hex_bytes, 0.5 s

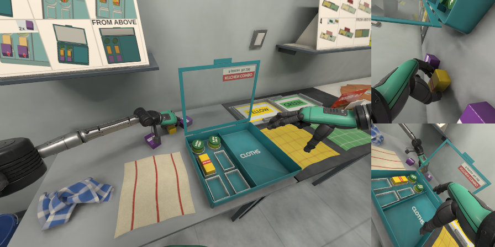R 328 290 270, -20 97 16, -74 -25 63, 96, tips 15 -12 123, 23 106 124, 6 106 125, -10 40 66, -21 39 60. L -84 462 512, -10 86 51, -92 12 -38, 48, tips 15 -16 125, 24 -78 125, 6 -78 126, -10 -40 66, -22 -39 59. Base. Head 0 33. Camera 491, 0 65 76, 100 0 0

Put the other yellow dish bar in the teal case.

7FD8038018008008000008008008008008008008008008008008008008008008007FB8007FD8008008009DC8007D780180087B80080084E802800800800800800800800800800800800
